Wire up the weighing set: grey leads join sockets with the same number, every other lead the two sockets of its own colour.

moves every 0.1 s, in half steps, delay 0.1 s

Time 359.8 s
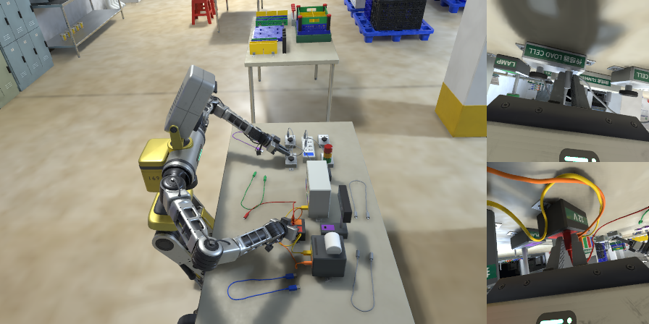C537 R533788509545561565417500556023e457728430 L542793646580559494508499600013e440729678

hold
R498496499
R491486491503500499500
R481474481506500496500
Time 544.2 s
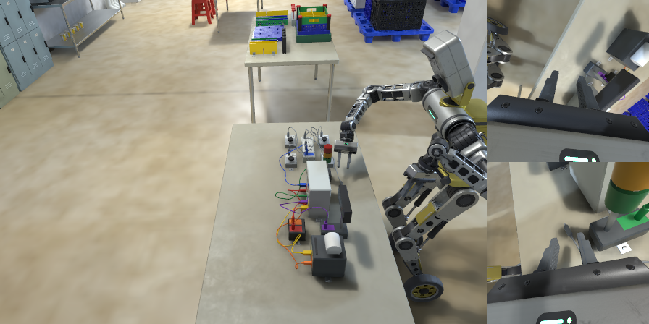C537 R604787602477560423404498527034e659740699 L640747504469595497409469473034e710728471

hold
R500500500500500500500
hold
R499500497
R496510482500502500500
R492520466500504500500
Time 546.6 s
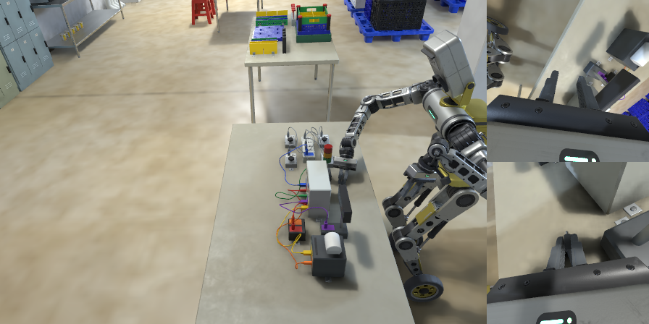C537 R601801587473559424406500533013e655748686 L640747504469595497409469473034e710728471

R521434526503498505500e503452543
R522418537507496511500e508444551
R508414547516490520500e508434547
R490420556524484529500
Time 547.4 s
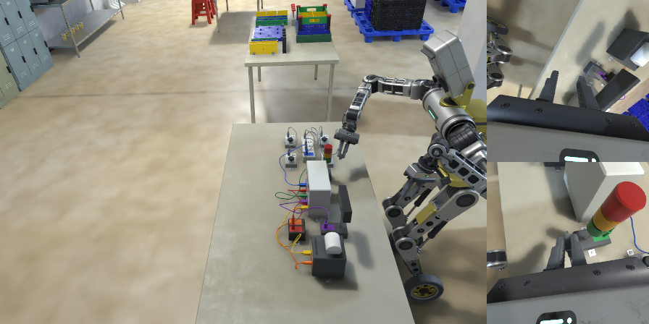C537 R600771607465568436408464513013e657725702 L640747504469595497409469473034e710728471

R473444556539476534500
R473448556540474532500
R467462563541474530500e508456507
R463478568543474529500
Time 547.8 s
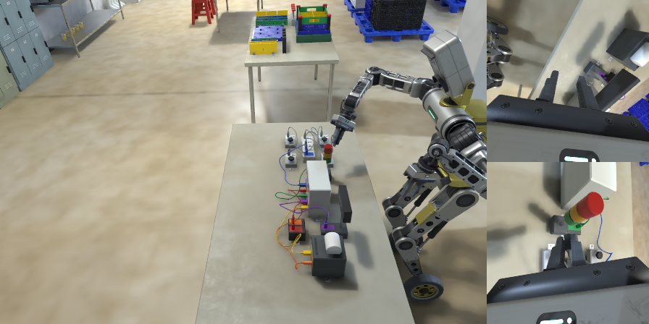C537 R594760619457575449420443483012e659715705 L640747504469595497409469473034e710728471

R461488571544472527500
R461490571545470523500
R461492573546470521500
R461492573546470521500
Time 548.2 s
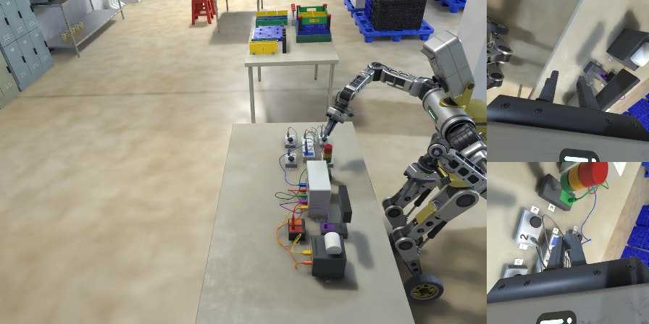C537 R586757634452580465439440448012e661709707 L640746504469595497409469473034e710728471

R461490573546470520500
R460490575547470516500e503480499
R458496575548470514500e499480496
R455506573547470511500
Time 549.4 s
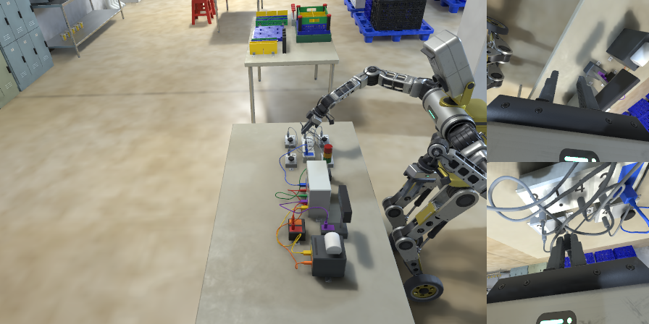C537 R563777670443582505492501400012e656712701 L640746504469595497409469473034e710728471

R509544499
R517530499
R519518500
R515508499
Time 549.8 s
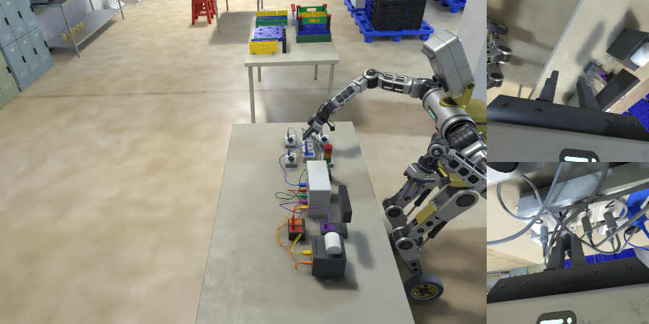C537 R565785670443582505492501400012e655716701 L640747504469595497409469473034e710728471

R508502501
hold
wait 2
R501502498
R503506499
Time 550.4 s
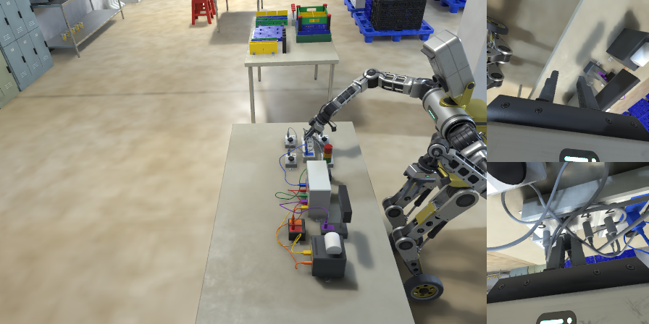C537 R567786670443582505492500400012e656717702 L640747504469595497409469473034e710728471

R504508501
R501510503
R500510500
R501510498
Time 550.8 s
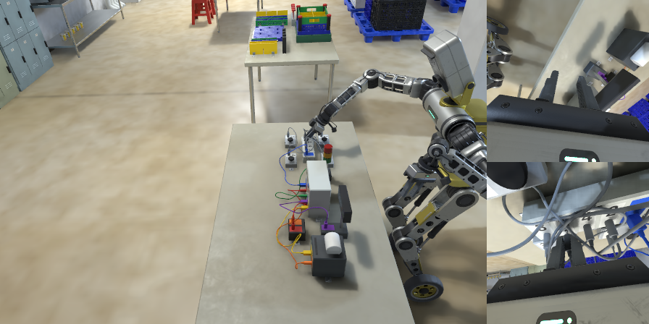C537 R567787670443582505492500400012e657717702 L640747504469595497409469473034e710728471

R501512498
R502516501500500500500
R502520501
R504524501
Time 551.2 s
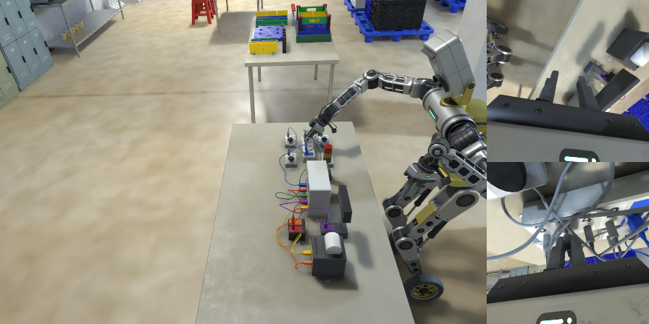C537 R567788670442581505492500400012e657718702 L640746504469595497409469473034e710728471

R502526501
R502528501
R504532501
R504534501
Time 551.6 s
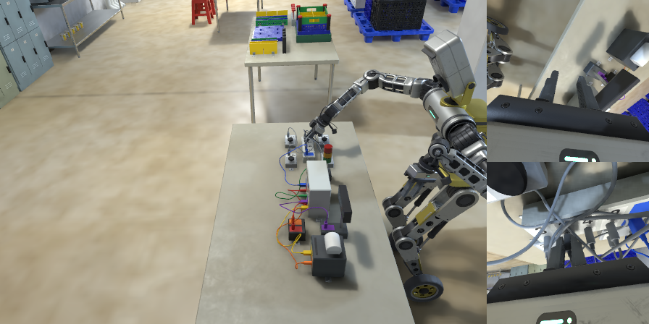C537 R567788670441581505492500400012e657719702 L640746504469595497409469473034e710728471

R504538501
R506540502
R506538502
R506542502
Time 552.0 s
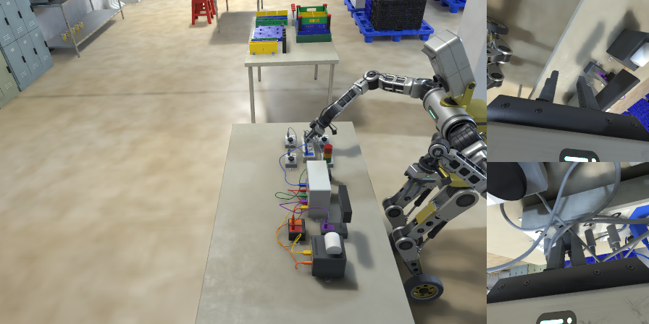C537 R567790670440580505492500400012e657719702 L640746504469595497409469473034e710728471

R508544503
hold
hold
R504524501
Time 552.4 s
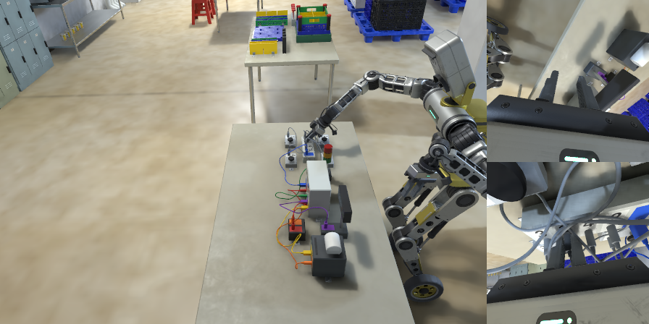C537 R567790670439579505492500400012e657720702 L640746504469595497409469473034e710728471

R500506500e496490494
R500502500
R500500500499500496511
hold
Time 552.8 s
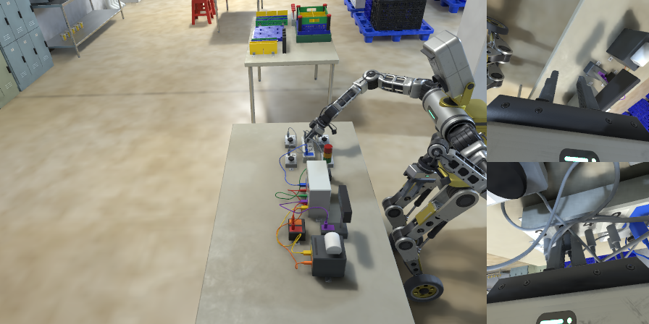C537 R567790670442581505492500400012e656718702 L640747504469595497409469473034e710728471

hold
hold
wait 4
R502498501
R509484499501500504500
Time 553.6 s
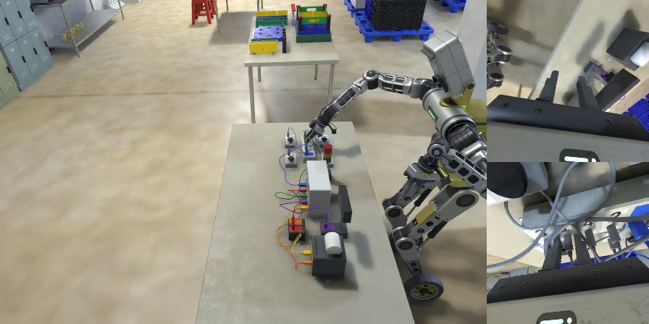C537 R567789670443582505492500400023e656718702 L640746504469595497409469473034e710728471

R520466498501500509500
R534442499
R547422503499500502511
R557412506501500498500e546452540
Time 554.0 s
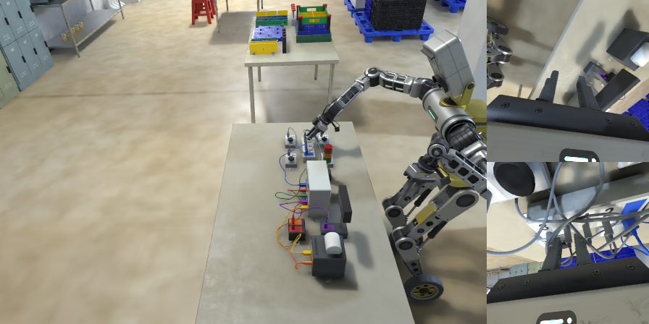C537 R571783669439579505492500400023e660715706 L640747504469595497409469473034e710728471

R565412513499500496500e552454540
R573424527498500493500e563462544
R578438543499500489500e573478547
R582454557500500487500e578490545
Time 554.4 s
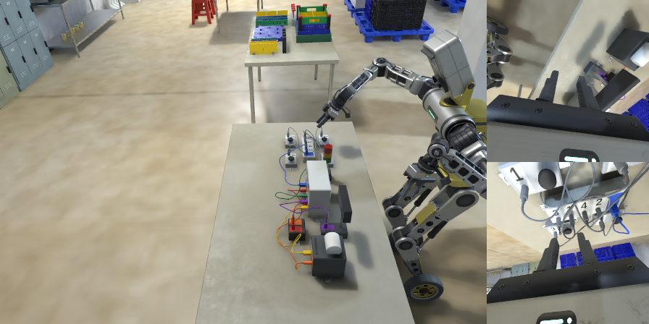C537 R585764673441581505492500400034e672706715 L640747504469595497409469473034e710728471

R585468566499500485500
R586476571497500482500
R585478573497500482500
R585478575499500483500
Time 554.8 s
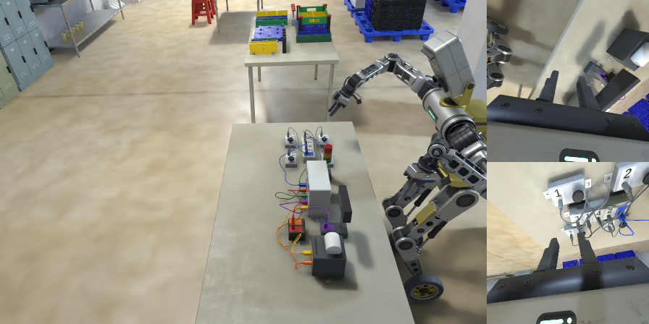C537 R603756686449586504492500400034e690706725 L640747504469595497409469473034e710728471

R587478575499500483500
R585478575499500483500
R584480572499500485500
R577480566498500487500
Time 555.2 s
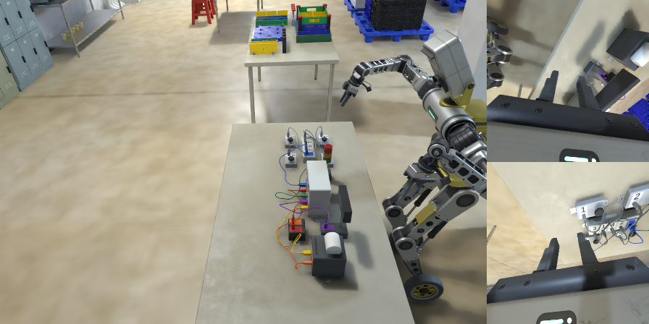C537 R621751702459591503492500400034e708712730 L640746504469595497409469473034e710728471

R567482558499500489500
R548488545
R532492530499500496500
R516496516
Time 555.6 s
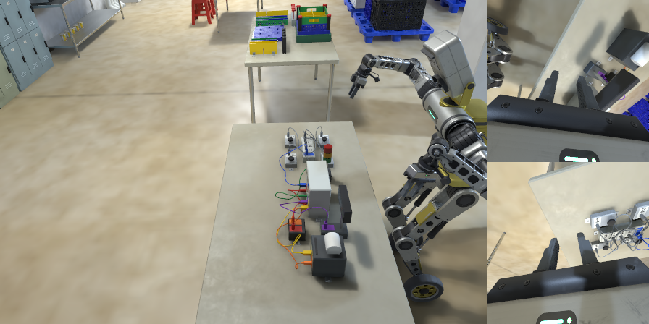C537 R634747713465594503492500400034e720718730 L640746504469595497409469473034e710728471

hold
hold
hold
hold
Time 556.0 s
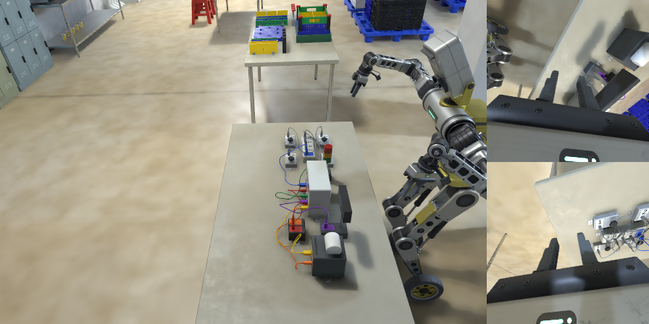C537 R637747716467594502492500400034e722719730 L640747504469595497409469473034e710728471

hold
hold
hold
hold
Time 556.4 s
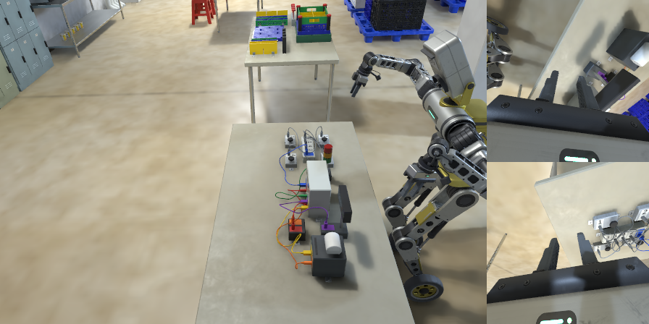C537 R637747716467594502492500400034e722719730 L640747504469595497409469473034e710728471

hold
hold
hold
hold
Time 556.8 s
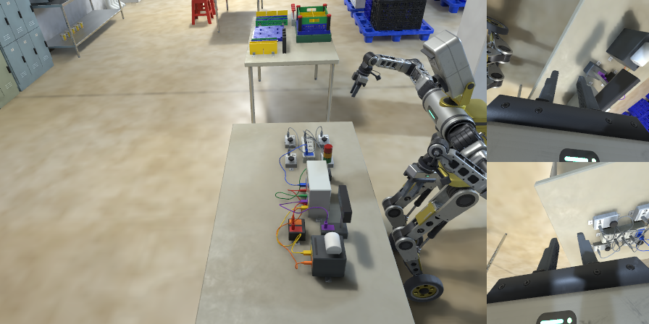C537 R637747716467594502492500400034e722719730 L640747504469595497409469473034e710728471

done
